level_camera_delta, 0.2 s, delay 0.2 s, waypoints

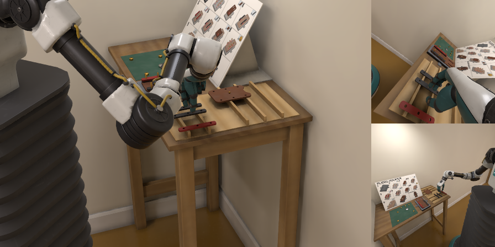R -17 786 1480, 1 100 1, -32 -1 95, 21, tips 15 28 124, 23 65 126, 6 65 126, -10 40 66, -21 39 59. Base. Camera 851, -2 50 87, 100 4 0

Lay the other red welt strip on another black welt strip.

R518514455499500501501t500500500i501501500m500499500r500500500l500500500 B500500500
